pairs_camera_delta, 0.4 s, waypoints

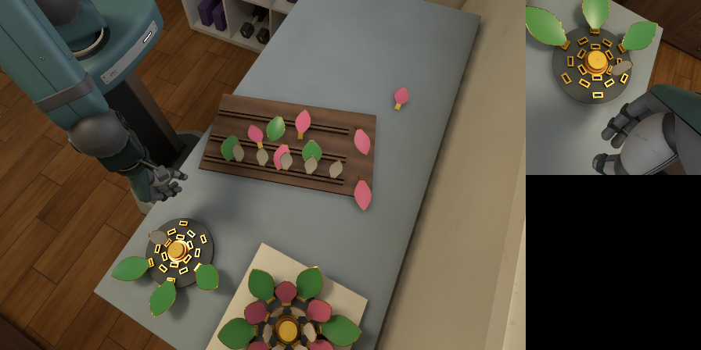R -194 18 604, 50 -5 86, -59 71 38, 18, tips 15 30 124, 21 63 126, 4 64 125. Base. Camera 710, -4 -39 -92

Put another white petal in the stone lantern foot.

position x=+20 y=-58 z=+21 rotation rx=-2.2 ry=-18.8 rz=-44.7 grip=-1 thumb thumb_x=+0 thumb_y=+0 thumb_z=+0 index index_x=+0 index_y=+0 index_z=+0 middle middle_x=+0 middle_y=+0 middle_z=+0 | base forward=+0 left=+0 turn_left=+0.0
